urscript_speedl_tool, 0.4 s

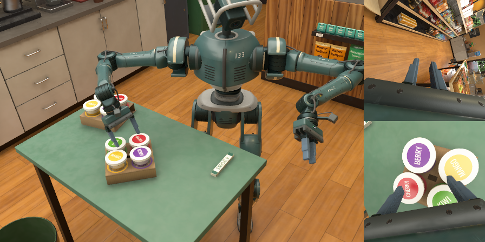R -280 908 1169, 32 92 -24, -76 9 -65, 95. L 366 809 887, -16 42 -90, -70 -69 -20, 24. Base. Camera 1048, -4 58 81, 100 6 0

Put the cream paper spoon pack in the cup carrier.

speedl(in_tool([0.120, -0.094, 0.049, 0.01, -0.31, 0.62]), a=5) # right
rq_move(138) # right
speedl(in_tool([0.000, 0.000, 0.000, 0.00, 0.00, 0.00]), a=5) # left
rq_move(199) # left
set_base([0.000, 0.000, 0.000])
